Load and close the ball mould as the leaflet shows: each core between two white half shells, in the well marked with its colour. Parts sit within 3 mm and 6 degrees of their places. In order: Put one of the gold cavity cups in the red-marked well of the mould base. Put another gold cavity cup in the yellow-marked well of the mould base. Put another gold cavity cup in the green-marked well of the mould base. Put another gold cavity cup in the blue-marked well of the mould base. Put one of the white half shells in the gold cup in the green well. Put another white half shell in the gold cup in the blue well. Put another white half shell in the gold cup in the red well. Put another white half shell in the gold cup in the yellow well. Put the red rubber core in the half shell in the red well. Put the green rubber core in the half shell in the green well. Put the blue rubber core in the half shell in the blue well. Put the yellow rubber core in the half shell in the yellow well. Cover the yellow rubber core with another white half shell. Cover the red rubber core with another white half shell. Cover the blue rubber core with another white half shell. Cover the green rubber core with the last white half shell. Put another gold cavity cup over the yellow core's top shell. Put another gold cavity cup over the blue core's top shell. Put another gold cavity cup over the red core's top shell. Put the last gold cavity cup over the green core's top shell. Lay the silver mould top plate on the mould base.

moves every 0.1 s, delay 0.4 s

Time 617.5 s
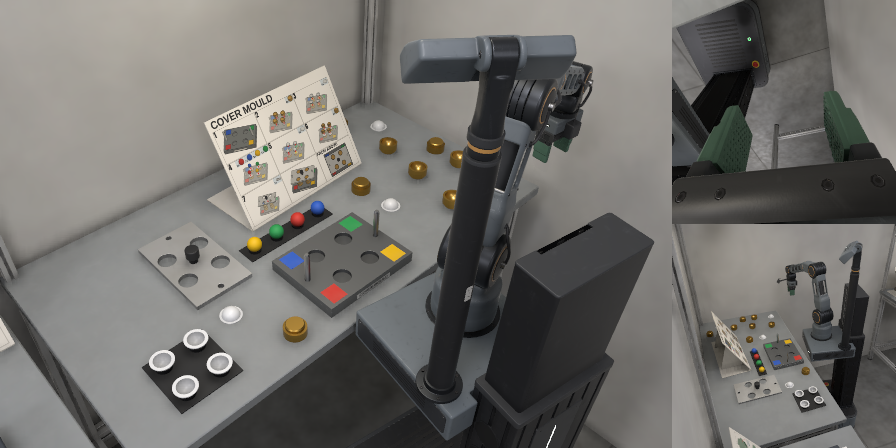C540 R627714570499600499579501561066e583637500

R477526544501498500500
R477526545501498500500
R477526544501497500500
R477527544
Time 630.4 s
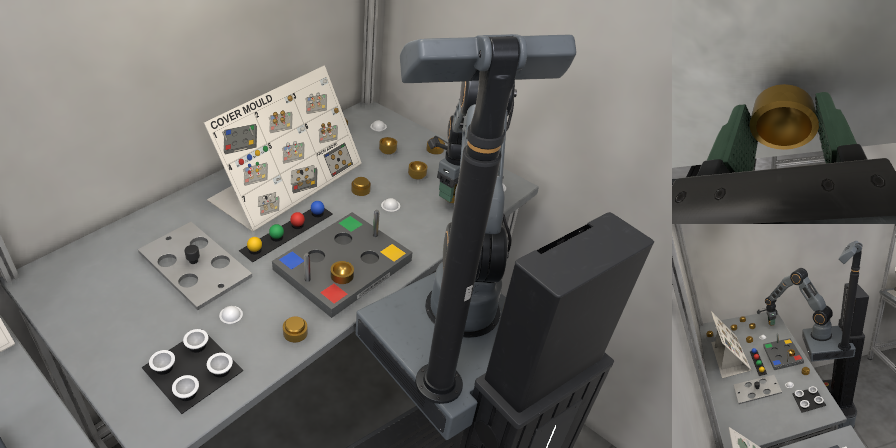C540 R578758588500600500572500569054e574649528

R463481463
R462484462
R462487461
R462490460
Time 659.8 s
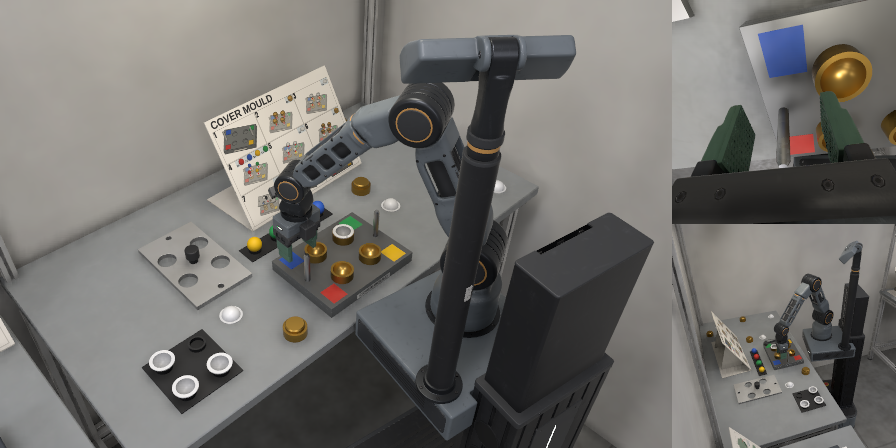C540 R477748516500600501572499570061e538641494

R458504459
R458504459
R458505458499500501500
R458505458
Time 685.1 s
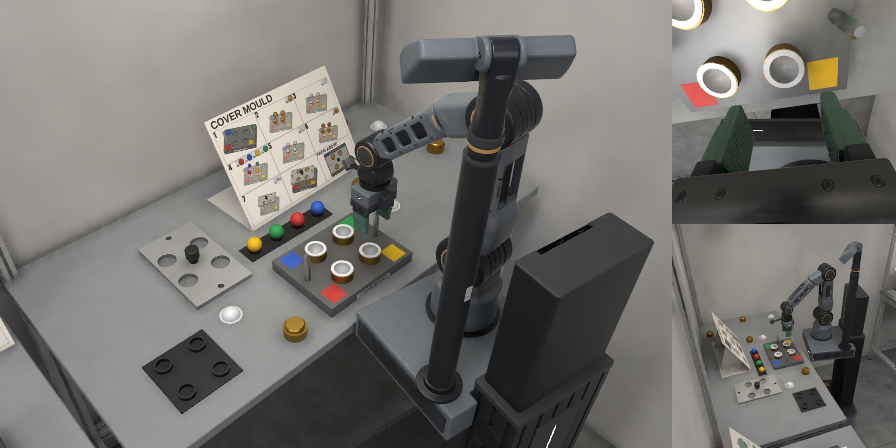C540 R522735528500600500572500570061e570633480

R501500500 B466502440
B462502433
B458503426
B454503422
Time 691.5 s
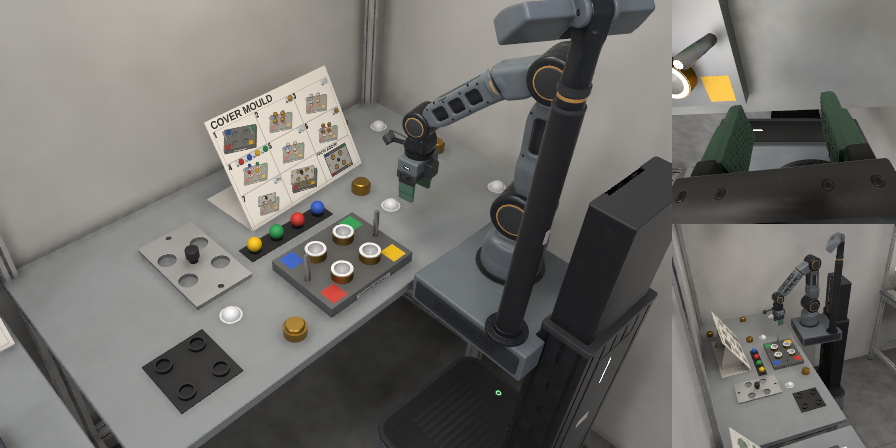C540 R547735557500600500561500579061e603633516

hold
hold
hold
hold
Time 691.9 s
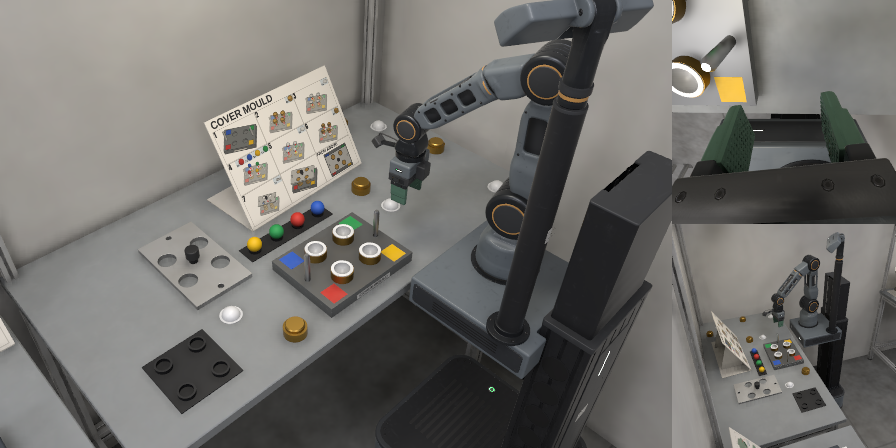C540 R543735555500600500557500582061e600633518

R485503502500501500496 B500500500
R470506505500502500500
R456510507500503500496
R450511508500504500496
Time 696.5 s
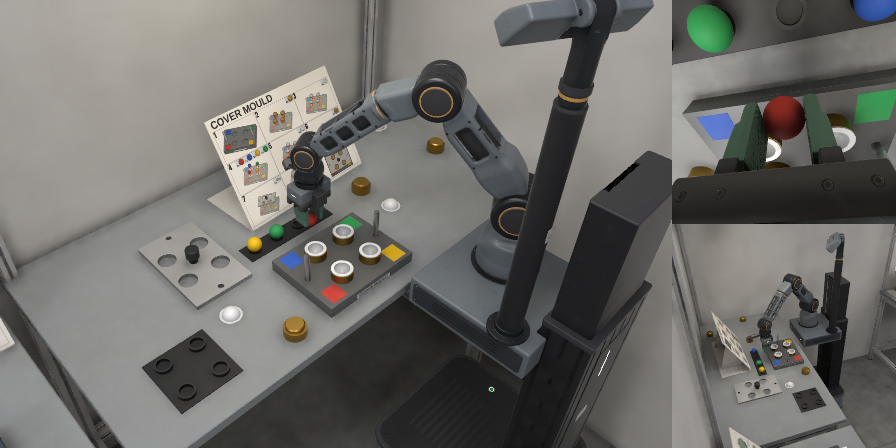C540 R486750547499600500572500569035e553650530

R524500456
R520504464
R514507474
R507506487
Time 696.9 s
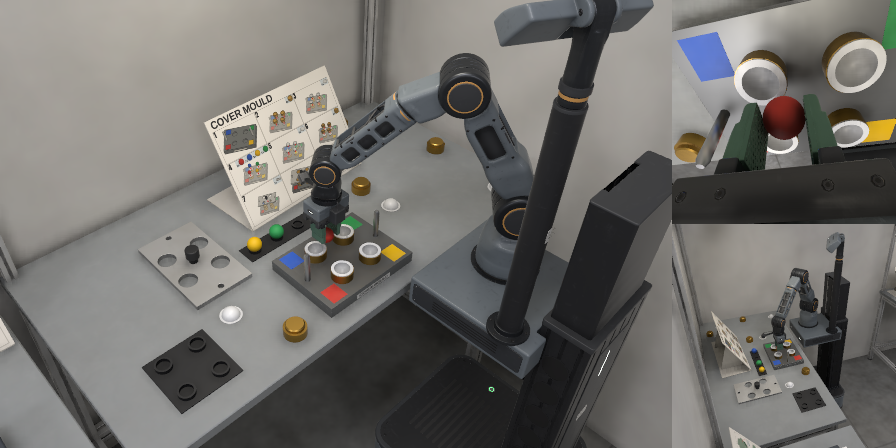C540 R497747528499600501572500570035e562643522

hold
R500500499
hold
R499502500
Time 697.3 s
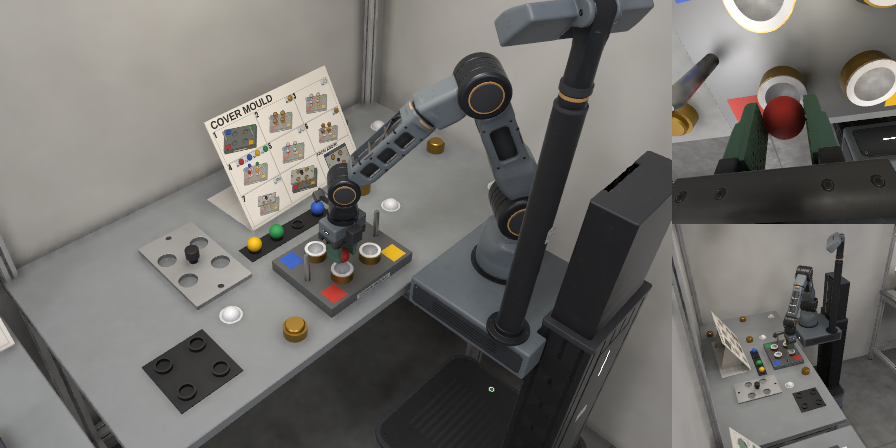C540 R505748513500600501572500570035e568640516

R499508502
R499515502
R499516502
R500513501
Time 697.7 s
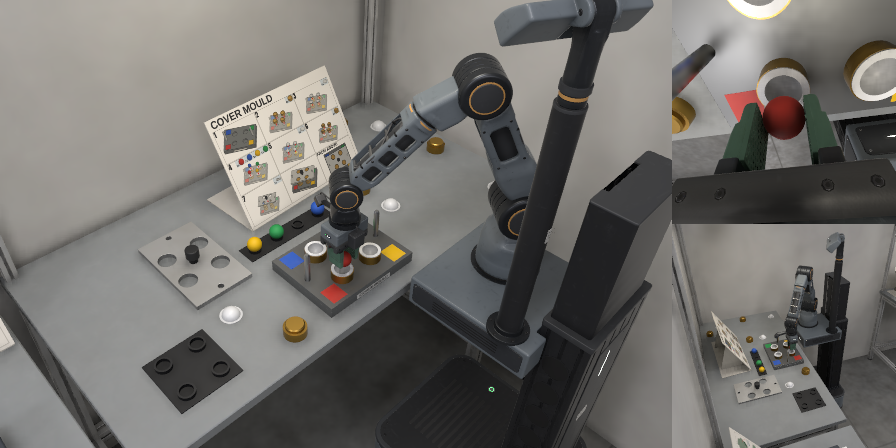C540 R506749512500600500572500570035e568640516

R500508500
R500505500500500500512
R500502500
hold
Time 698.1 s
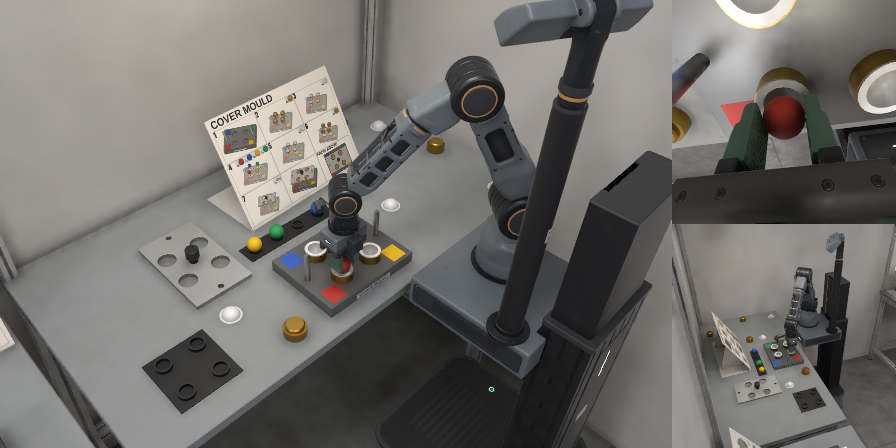C540 R505754513500600500572500570035e564642516

hold
hold
hold
hold
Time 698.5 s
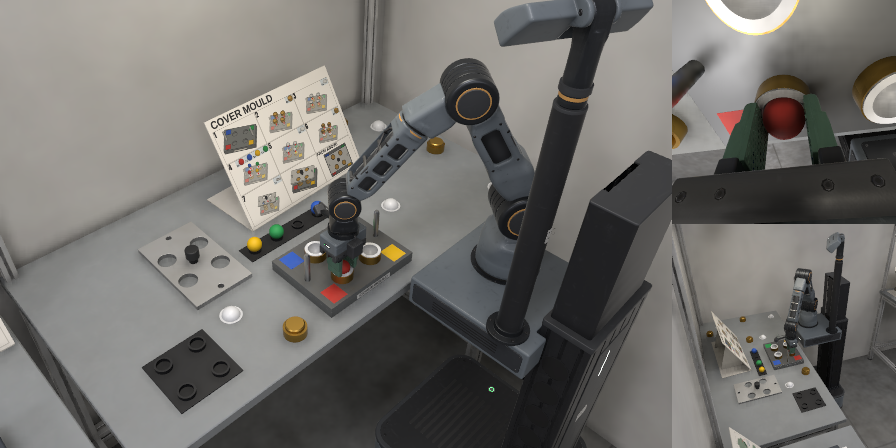C540 R505756513500600500572500570035e562643516

hold
R494489506
R486480514
R474481526
R465490535
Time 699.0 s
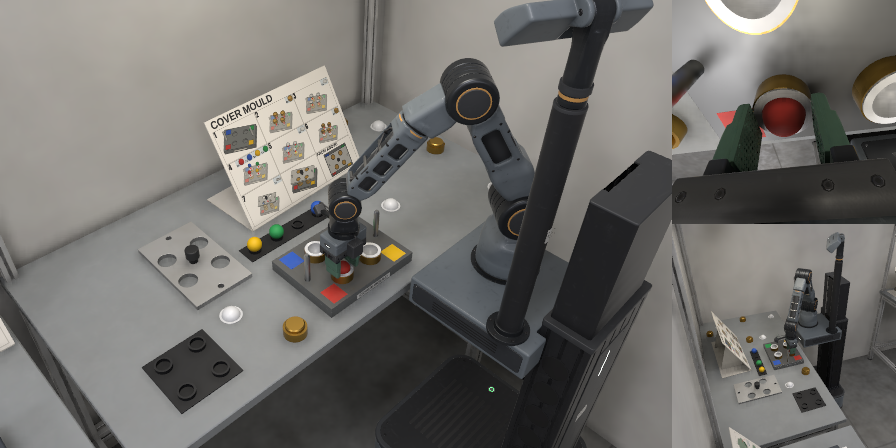C540 R505756513500600500572500570047e562643516

R459497540
R459499541500499500500
R459501541
R459503541
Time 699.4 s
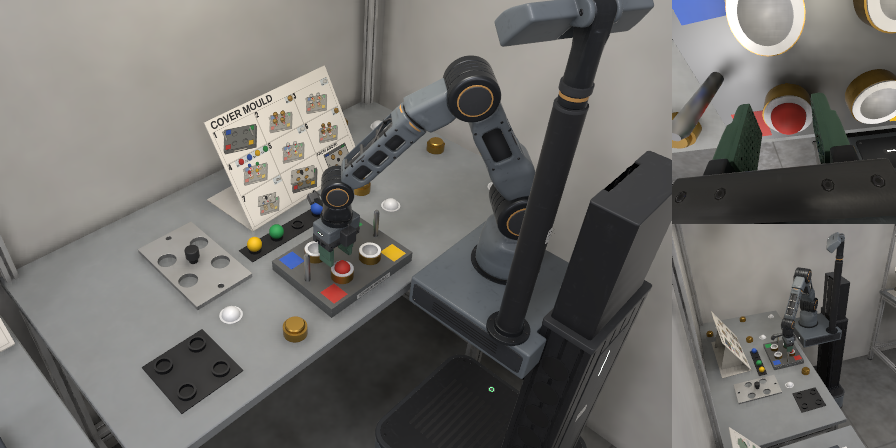C540 R500750518500600500572500570047e562643518

R459505540
R461507539
R468511532
R477513522
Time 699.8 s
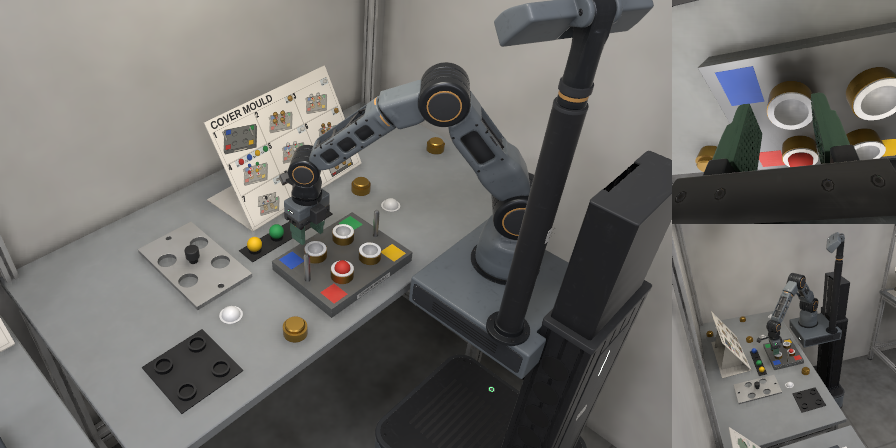C540 R482749535500600499571500570047e551650525

R488509511
hold
hold
hold
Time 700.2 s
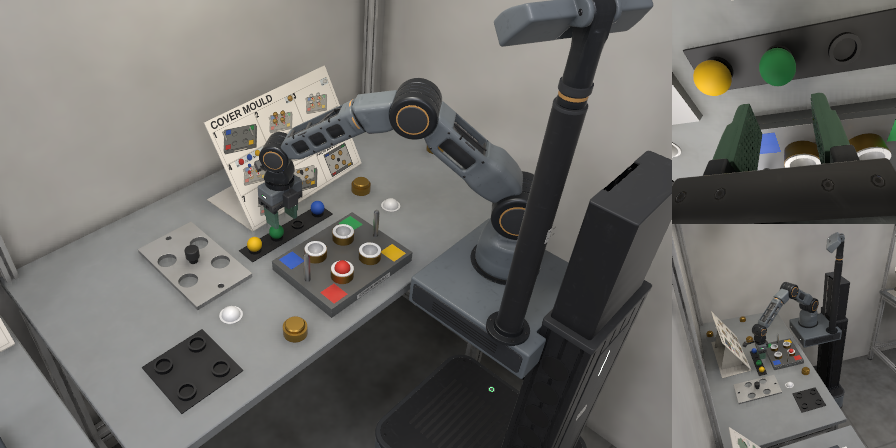C540 R466752550501600499571500570047e540663533

hold
hold
R500511499
R500521498500501500500
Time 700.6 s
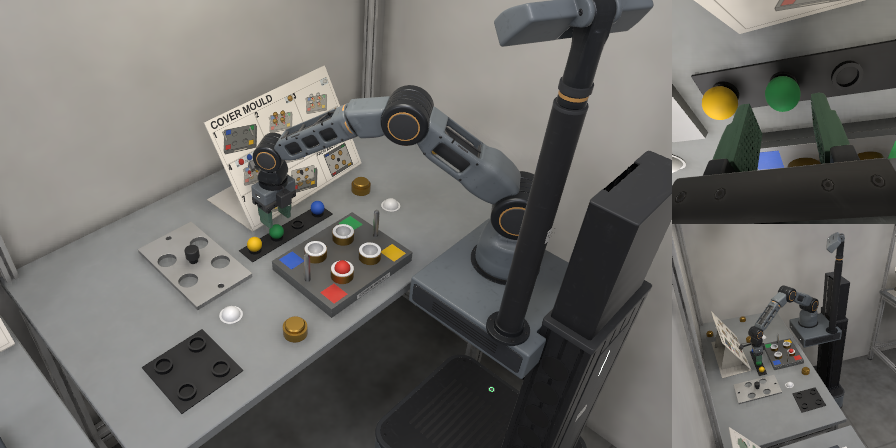C540 R463755553500600500571500570047e537667534

R500523498
R501518499500500500494
R501511500
R500506501
hold
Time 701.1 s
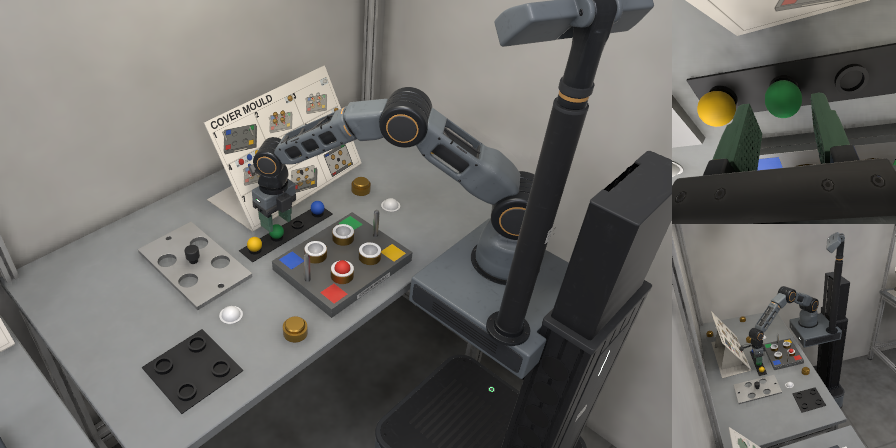C540 R463759553500600500572500570047e536668534

R500500500500500500494
hold
R500500500500500500494
hold
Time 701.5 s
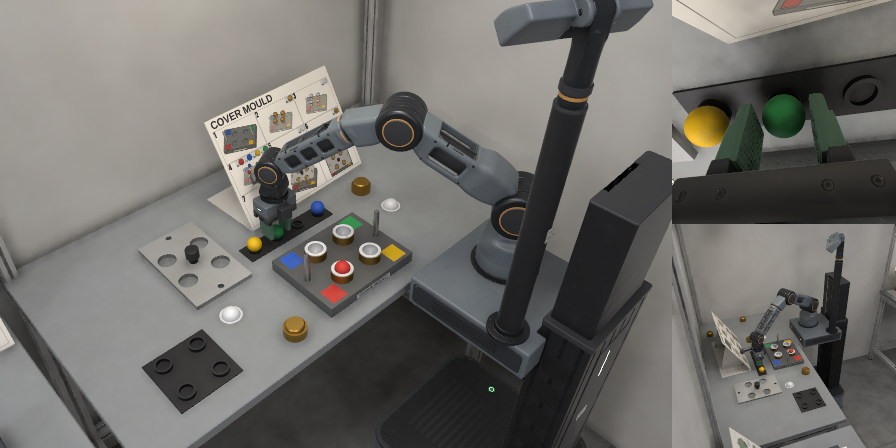C540 R464764552500600500572500570041e534671535

R500500500500500500494
hold
hold
R507487499
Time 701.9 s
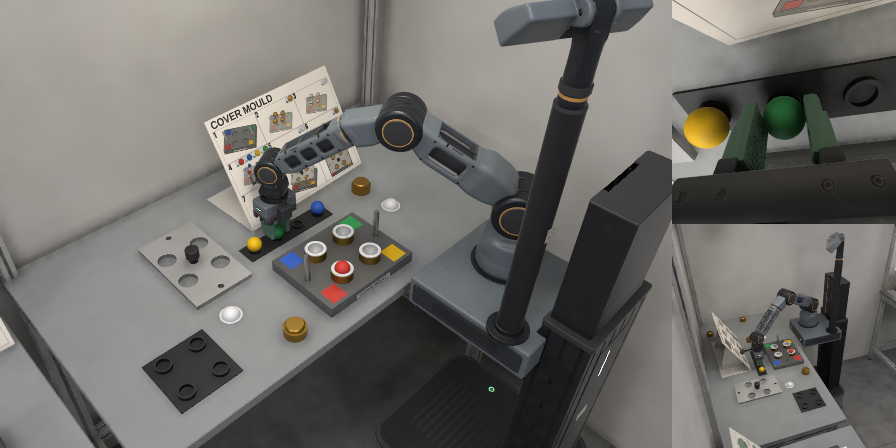C540 R464764552500600500572500570036e534671535

R515475498
R530470495
R544475492
R552480490
R554483490
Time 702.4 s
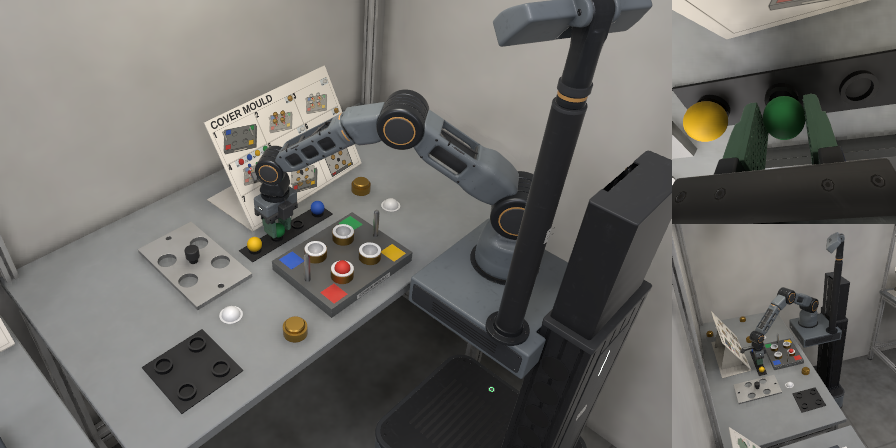C540 R465761552500600500572500570035e535669534

R555486490
R553489491
R544497493
R532503495
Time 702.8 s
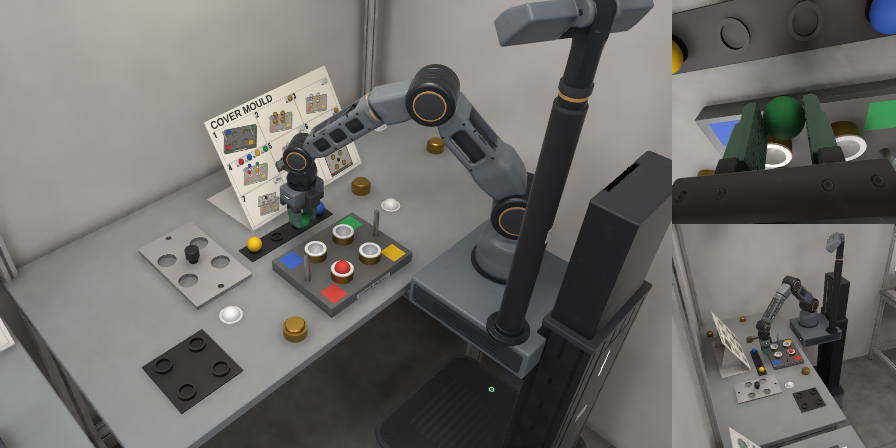C540 R483751549499600500572501570035e548654532

R516505497
R505502499
hold
R500500500
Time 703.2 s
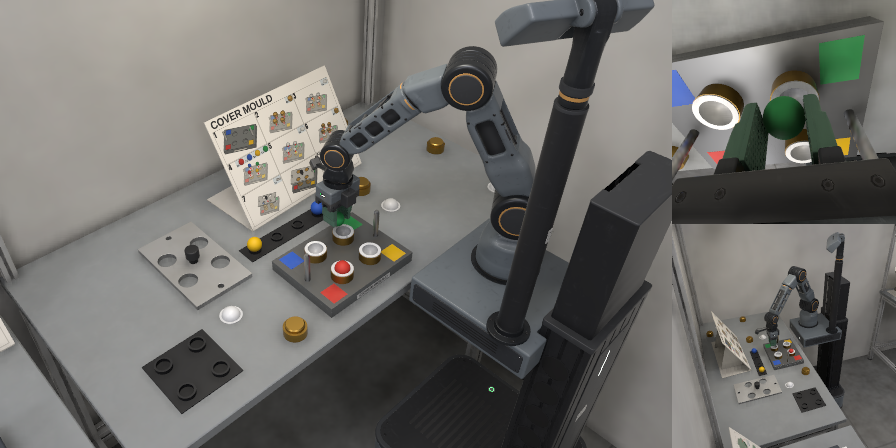C540 R503748546500600500572501570035e564642528

R500501500
R500508499
R500515499500501500500
R500516499
R500512500
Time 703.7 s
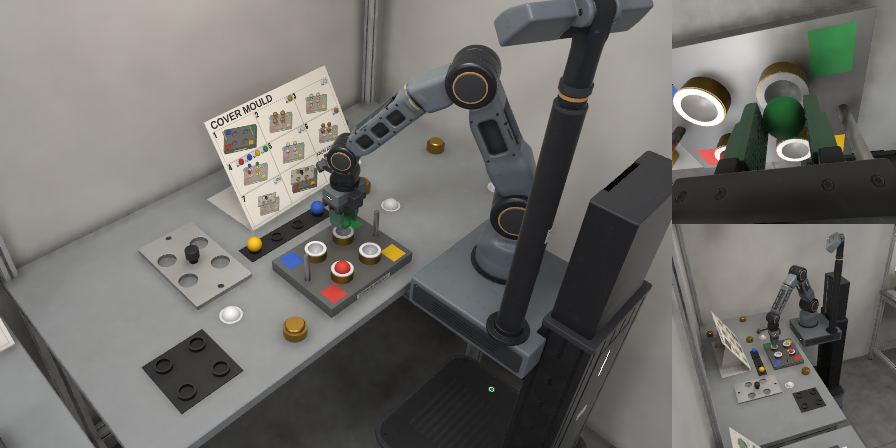C540 R506749545500600500572500570035e566641528

R500508500
R501505500500500500512
hold
R500500500
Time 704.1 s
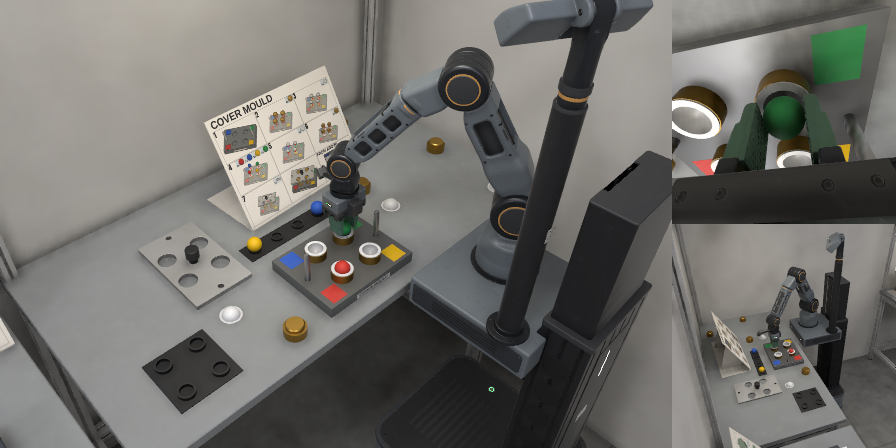C540 R506754545500600500572500569035e563643529

hold
hold
hold
hold
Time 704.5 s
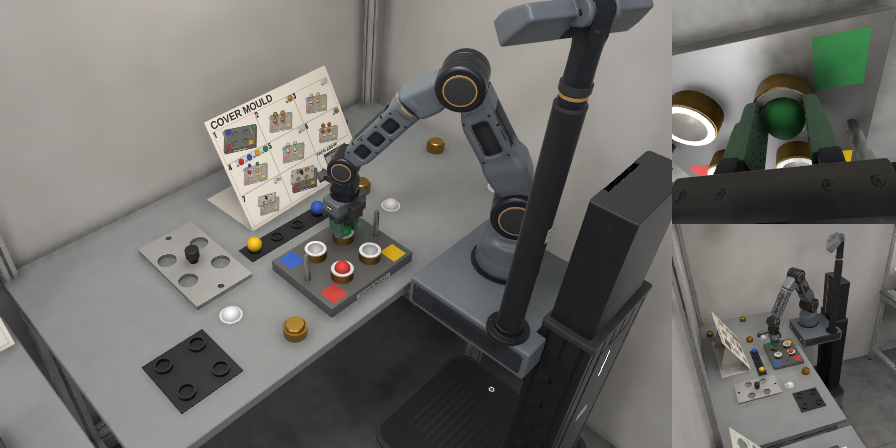C540 R506756545500600500572500569035e562644529

hold
R499487503
R496475508
R489474522
R482484535
R477495544500499500500
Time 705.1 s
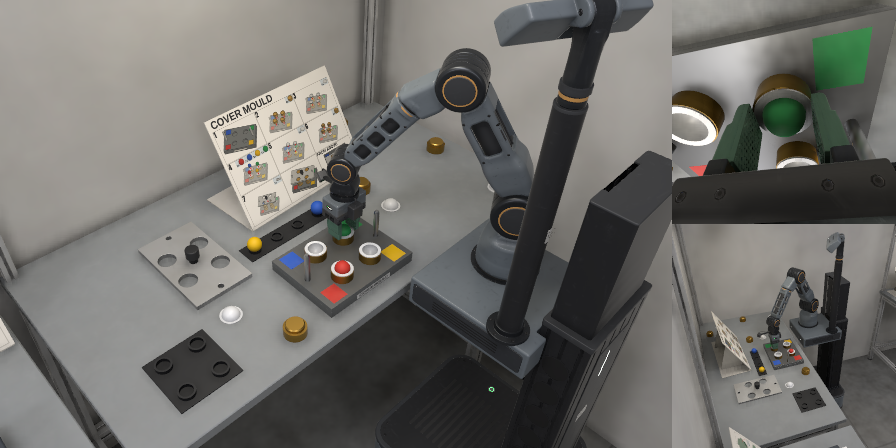C540 R506756545500600500572500569047e562644529

R476502546
R477509545
R478514542
R483517533
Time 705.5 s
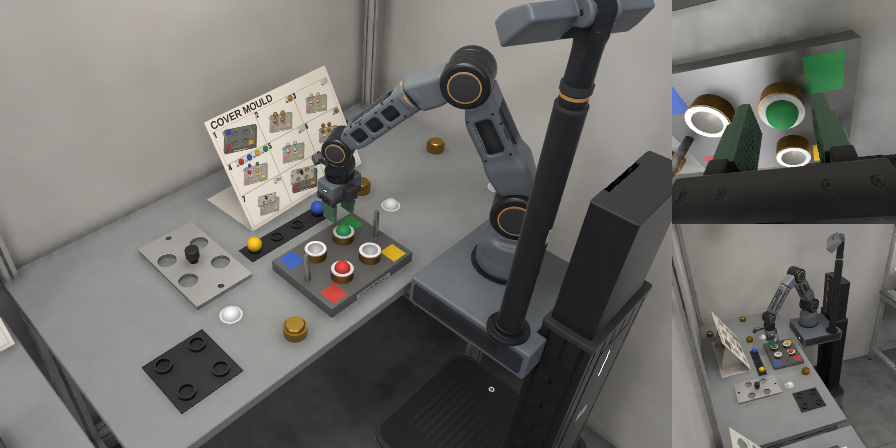C540 R501747553500600500572500569047e563643531

R489516521501500501500
R495511510
hold
hold
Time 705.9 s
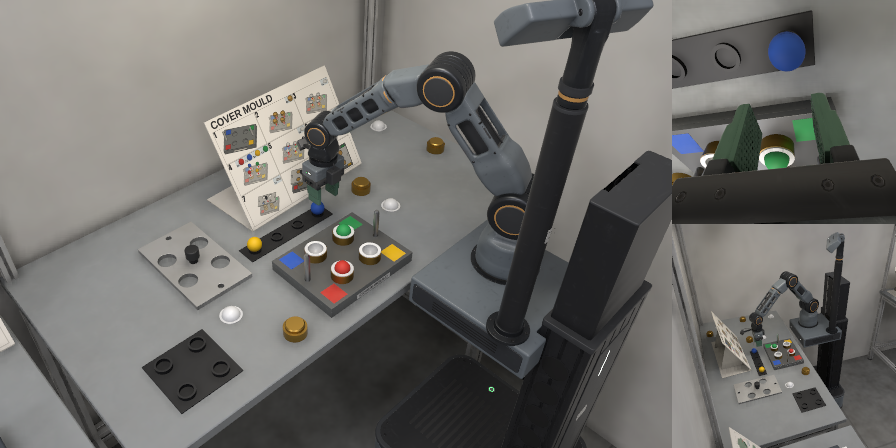C540 R492750571500600499572500570047e554652541

hold
R500510498
R500520498
R501523498500500499500
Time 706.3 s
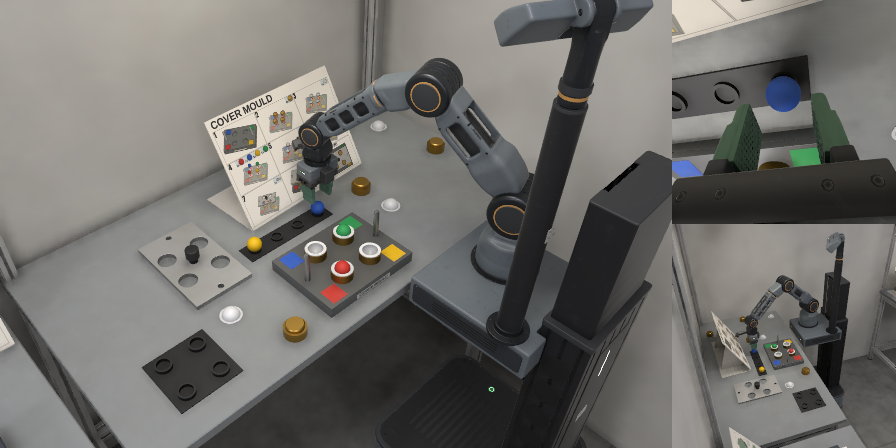C540 R489755577500600500572501570047e551656544

R500518500501500499494
R500511500
R500506500
hold
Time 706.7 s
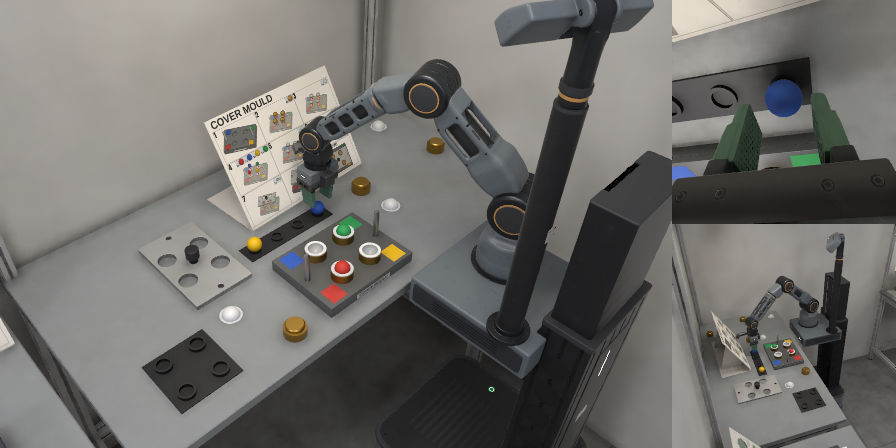C540 R489759577499600500572500570047e549658545

R500500500500500500494
hold
R500500500500500500494
hold
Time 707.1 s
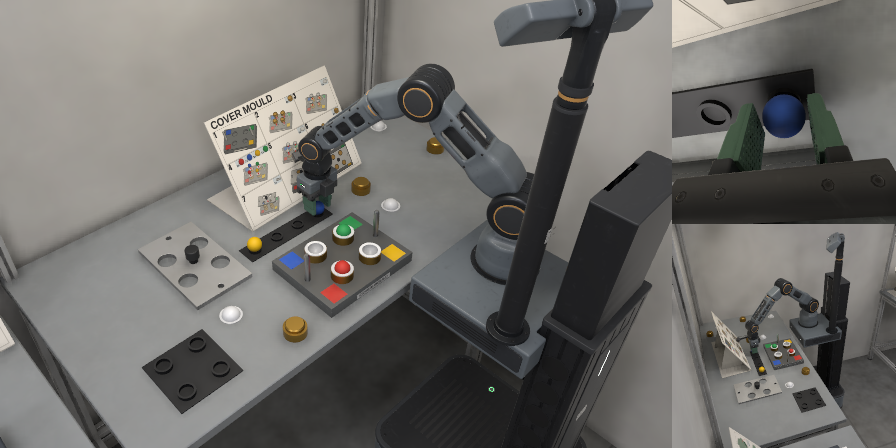C540 R489764577500600501572499570041e547660546

R500500500500500500494
hold
hold
hold
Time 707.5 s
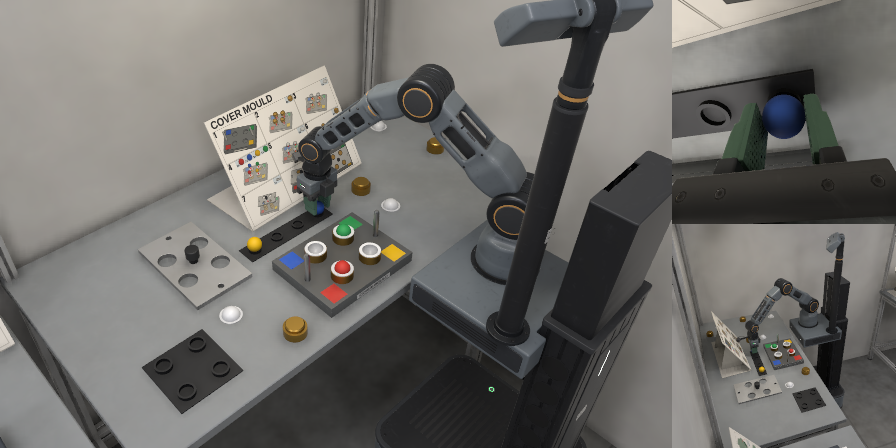C540 R489764577500600501572499570036e547660546

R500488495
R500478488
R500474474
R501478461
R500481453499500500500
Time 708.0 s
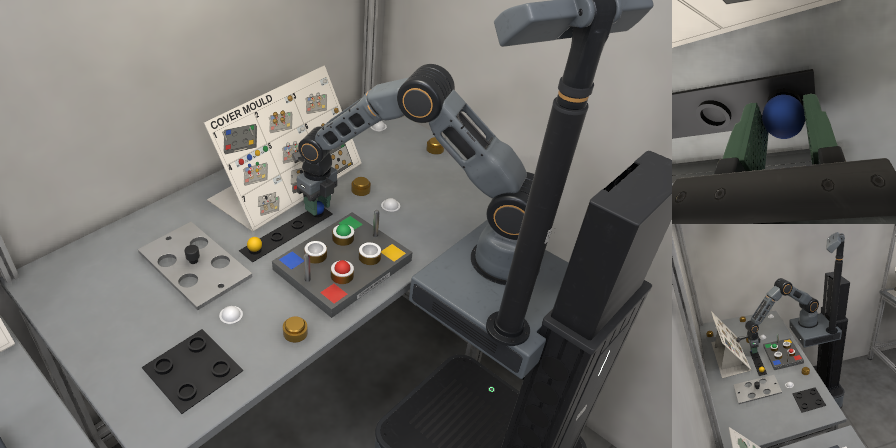C540 R489764576500600501572499570035e547660546

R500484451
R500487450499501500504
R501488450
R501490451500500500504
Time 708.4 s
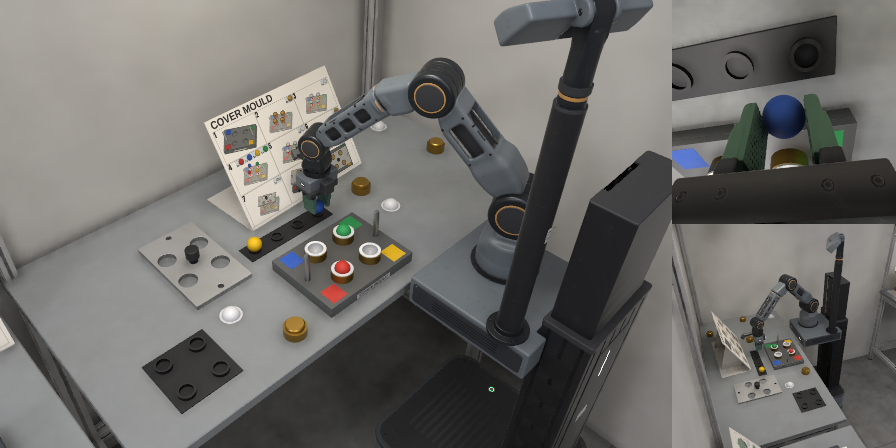C540 R489754564500600501572499570036e551654539

R500494453
R500500461
R500504473499500500500
R500504487
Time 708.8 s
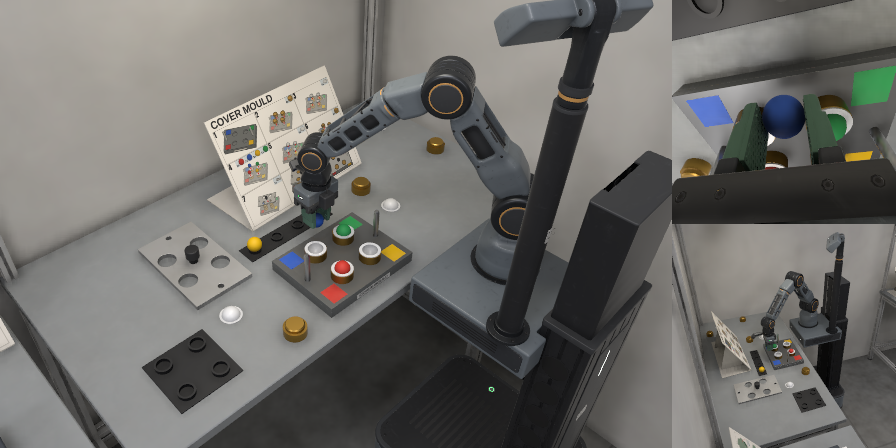C540 R489749544500600501572499569035e555648529

R500502496
hold
hold
hold
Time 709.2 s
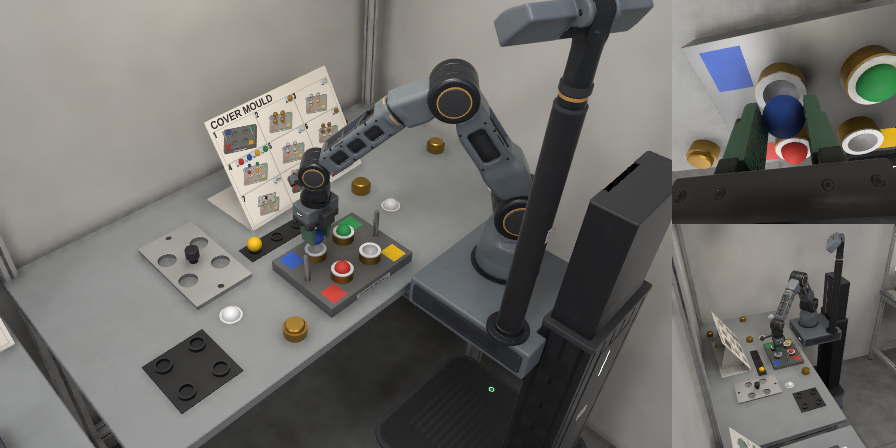C540 R490749529500600501572499569035e557646523

hold
R499508501
R499516501
R500517501
R501512500
R501507500
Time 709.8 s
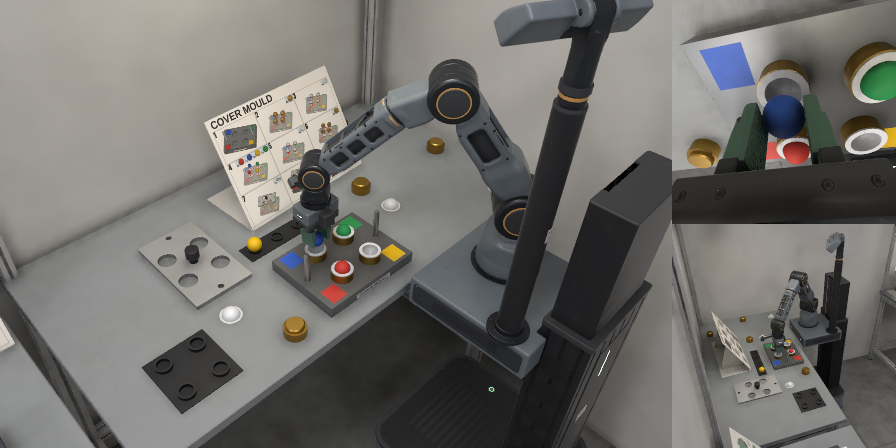C540 R490749529500600500572500569035e556646522

R500505500500500500512
hold
hold
hold
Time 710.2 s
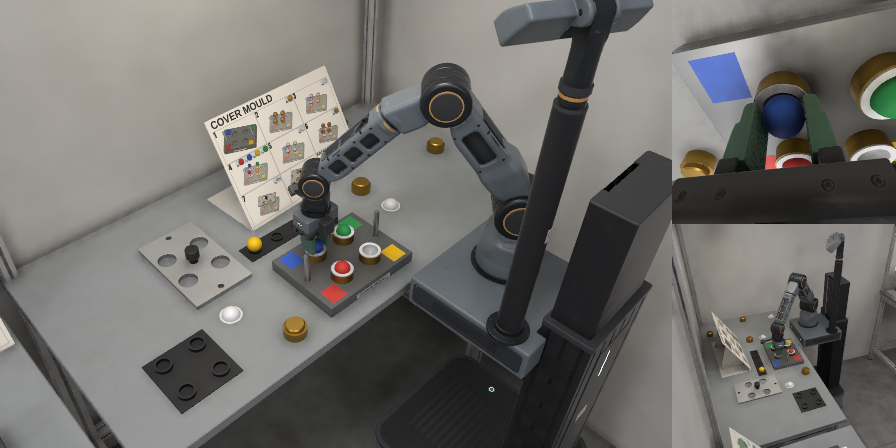C540 R490755529500600500572500569035e553648523

hold
hold
R500500500
hold
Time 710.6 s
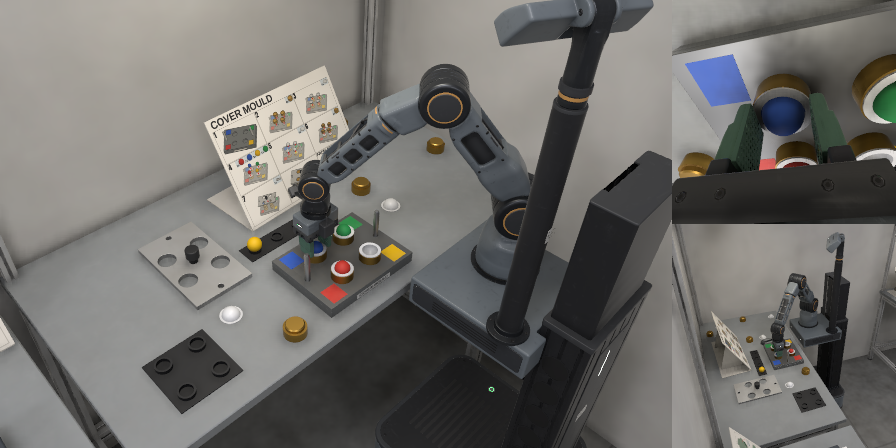C540 R490756529500600500572500569047e552649523

hold
R499485500
R495471502
R477474507
R458488513
R447500517
R446504518
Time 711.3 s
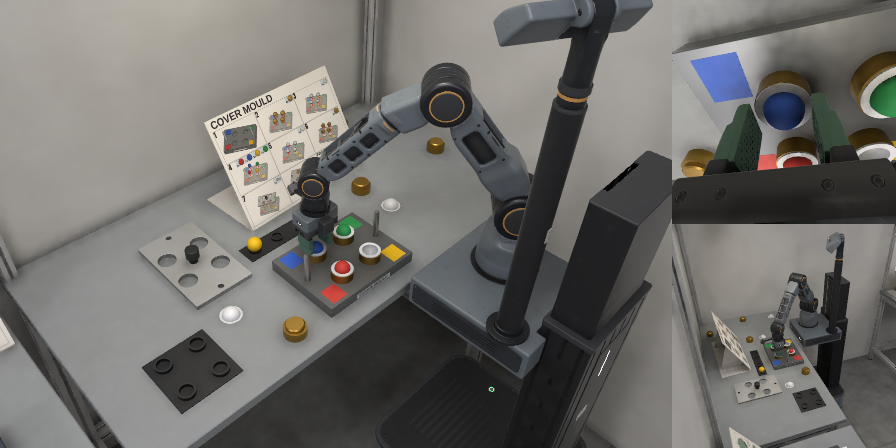C540 R489752529500600501572500569047e553648523

R448509517
R449513516
R459517513500499500500
R473517509
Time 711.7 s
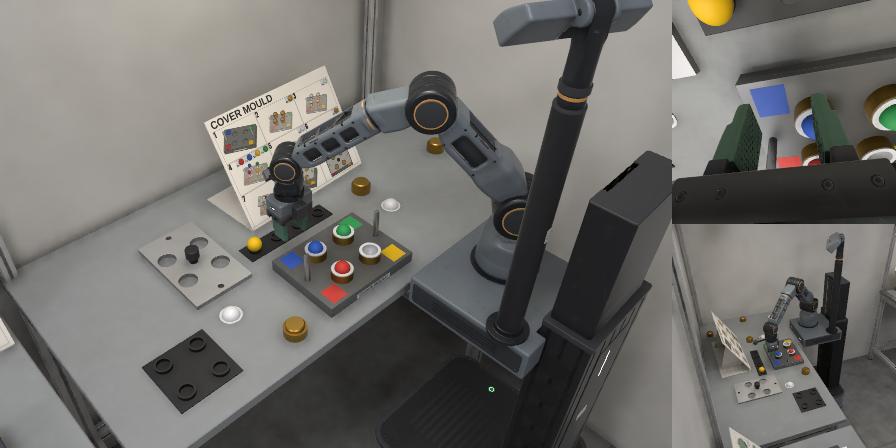C540 R472748534500600500572499569047e547654524

R487511504
hold
hold
hold
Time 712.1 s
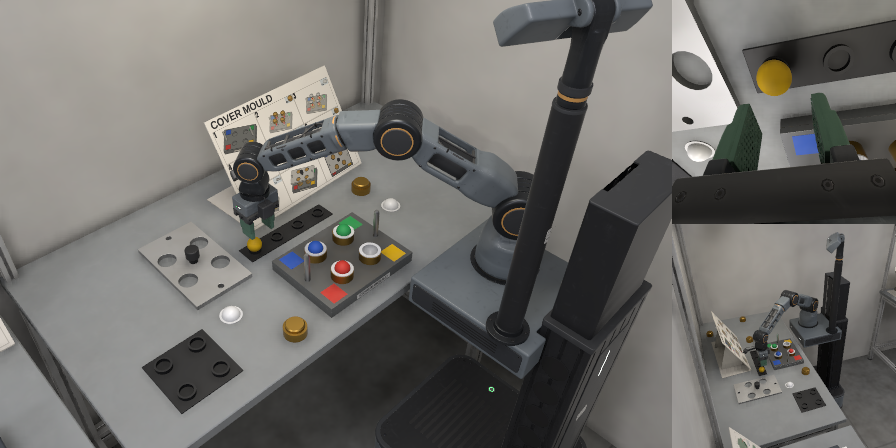C540 R453753540501600500571499570047e533671528

R499511500500501501500
R499521500
R500524500
R500518500500500500494
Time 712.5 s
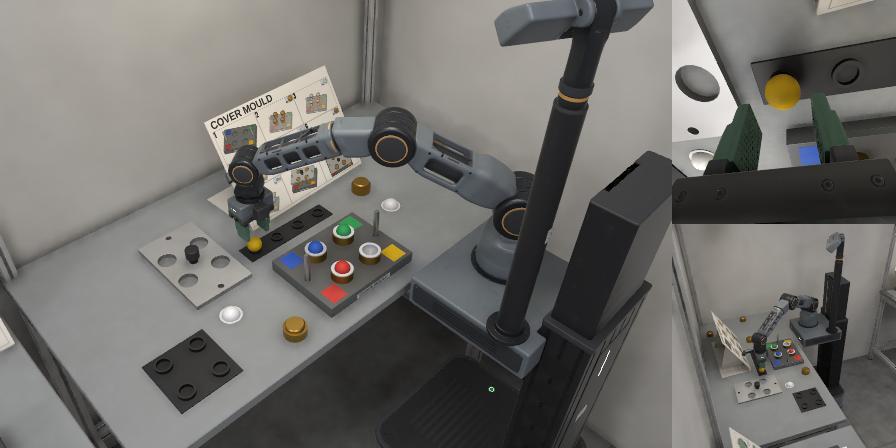C540 R451755541501600500571499570047e530676529

R501511500
R500505500
R500502500
R500500500500500500494
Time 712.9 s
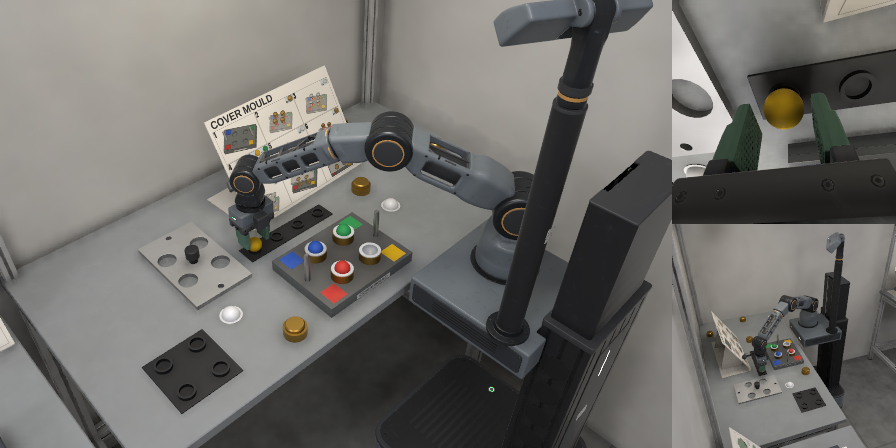C540 R451762540500600500572500569047e529679529

R500500500
R500500500500500500494
hold
hold
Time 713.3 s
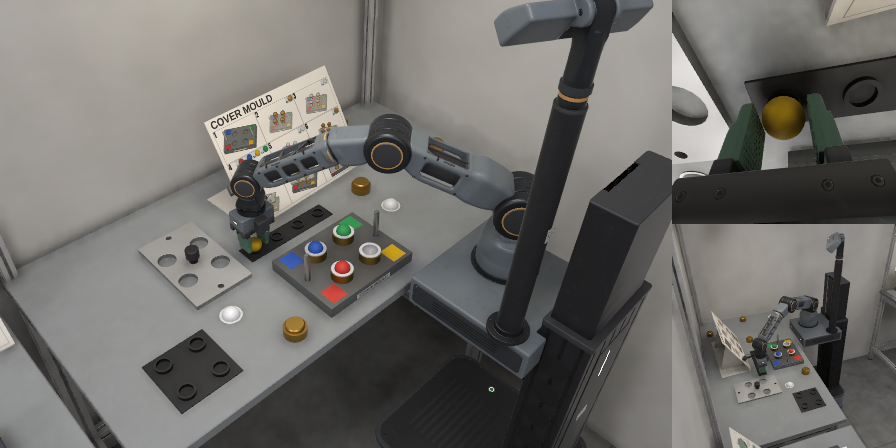C540 R451765540500600500572500569038e528680529

R503485500
R508470499500500500494
R522462496
R537466493
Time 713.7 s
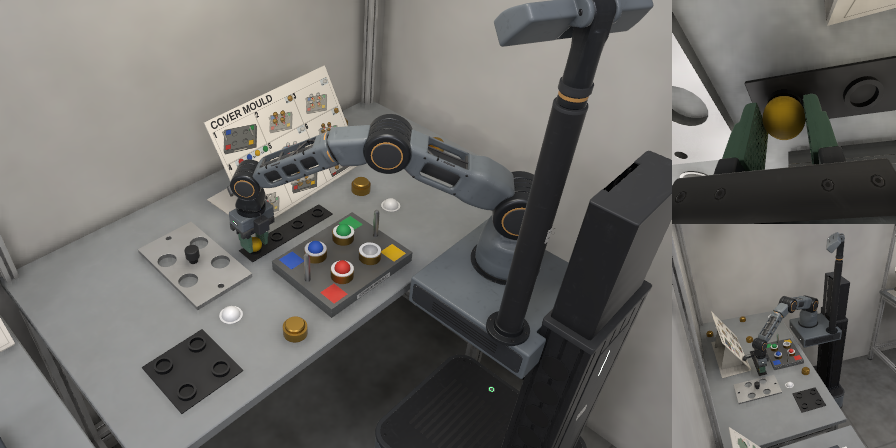C540 R451765540500600500572500569035e528681529

R546473492
R551479491
R554485491
R555488490
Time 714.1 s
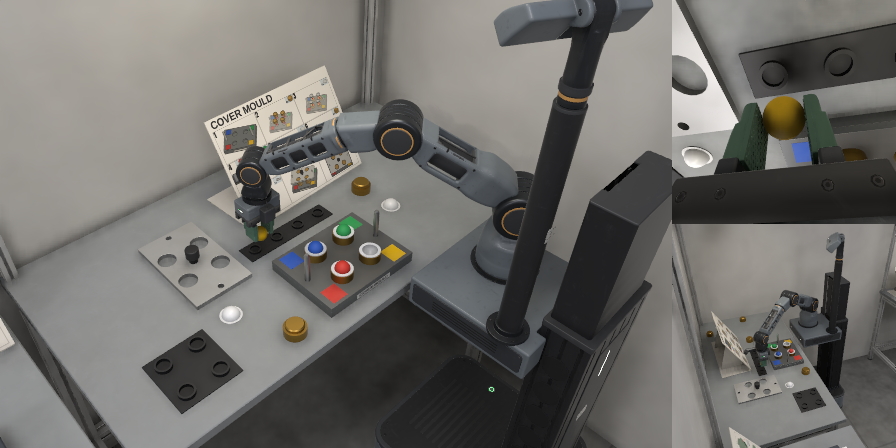C540 R457753539499600500572500569035e533671528

R555491490
R556494490
R556497490
R556500490
